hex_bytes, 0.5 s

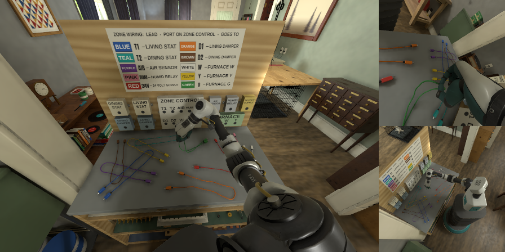R -36 520 498, -13 98 16, -85 -3 -53, 0, tips 18 37 107, 20 49 108, 7 45 63, -10 43 56, -22 42 51. Base. Head -33 39. Camera 1513, 0 64 77, 100 0 0

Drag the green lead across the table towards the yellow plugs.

8DFC20BC982674B7A0FFF800800800800800800800800800800800800800800800800800800800800
